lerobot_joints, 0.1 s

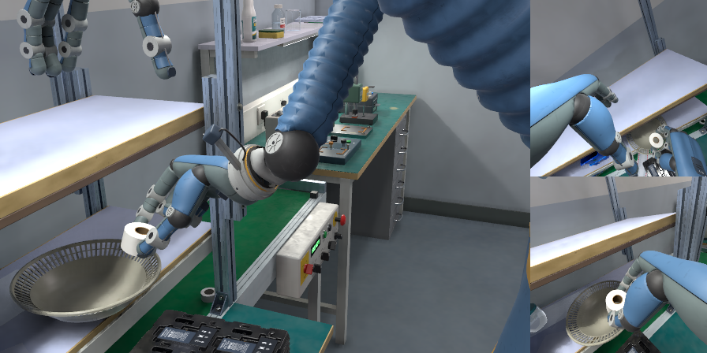R joints 133 -12 40 105 62 57 11, 754 91 1092, 57 42 -71, 66 -75 9, 34, tips 27 33 198, 27 114 200, 11 72 101, -18 68 90. L joints 137 26 69 81 101 75 -128, 748 139 1395, 0 0 -100, -100 0 0, 154, tips 26 17 196, 37 -167 198, 7 -168 200, -22 -169 194. Torso joints 303. Camera 222 790 1509, 37 -86 -35, -92 -39 -2
{"right_j1.pos": 133.1, "right_j2.pos": -11.6, "right_j3.pos": 40.0, "right_j4.pos": 104.5, "right_j5.pos": 61.8, "right_j6.pos": 57.3, "right_j7.pos": 11.0, "right_grip.pos": 22, "right_thumb_x.pos": 27.2, "right_thumb_y.pos": 33.4, "right_thumb_z.pos": 197.9, "right_index_x.pos": 26.8, "right_index_y.pos": 114.3, "right_index_z.pos": 199.8, "right_middle_x.pos": 11.0, "right_middle_y.pos": 72.3, "right_middle_z.pos": 100.8, "right_ring_x.pos": -18.5, "right_ring_y.pos": 68.4, "right_ring_z.pos": 90.1, "left_j1.pos": 136.9, "left_j2.pos": 25.9, "left_j3.pos": 68.9, "left_j4.pos": 81.0, "left_j5.pos": 101.3, "left_j6.pos": 74.9, "left_j7.pos": -128.1, "left_grip.pos": 100, "left_thumb_x.pos": 26.5, "left_thumb_y.pos": 17.3, "left_thumb_z.pos": 196.4, "left_index_x.pos": 37.1, "left_index_y.pos": -167.1, "left_index_z.pos": 198.5, "left_middle_x.pos": 7.0, "left_middle_y.pos": -167.7, "left_middle_z.pos": 199.6, "left_ring_x.pos": -22.1, "left_ring_y.pos": -168.6, "left_ring_z.pos": 193.7, "t1.pos": 303.3}

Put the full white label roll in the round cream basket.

{"right_j1.pos": 123.6, "right_j2.pos": -12.3, "right_j3.pos": 40.2, "right_j4.pos": 94.4, "right_j5.pos": 56.0, "right_j6.pos": 58.0, "right_j7.pos": 6.2, "right_grip.pos": 12, "right_thumb_x.pos": 28.4, "right_thumb_y.pos": 45.4, "right_thumb_z.pos": 195.9, "right_index_x.pos": 28.8, "right_index_y.pos": 102.5, "right_index_z.pos": 197.7, "right_middle_x.pos": 11.0, "right_middle_y.pos": 72.3, "right_middle_z.pos": 100.7, "right_ring_x.pos": -18.4, "right_ring_y.pos": 68.2, "right_ring_z.pos": 90.2, "left_j1.pos": 136.9, "left_j2.pos": 25.9, "left_j3.pos": 68.9, "left_j4.pos": 81.0, "left_j5.pos": 101.4, "left_j6.pos": 75.0, "left_j7.pos": -128.1, "left_grip.pos": 100, "left_thumb_x.pos": 26.4, "left_thumb_y.pos": 17.3, "left_thumb_z.pos": 196.4, "left_index_x.pos": 37.1, "left_index_y.pos": -167.1, "left_index_z.pos": 198.5, "left_middle_x.pos": 7.0, "left_middle_y.pos": -167.7, "left_middle_z.pos": 199.6, "left_ring_x.pos": -22.1, "left_ring_y.pos": -168.6, "left_ring_z.pos": 193.7, "t1.pos": 303.8}
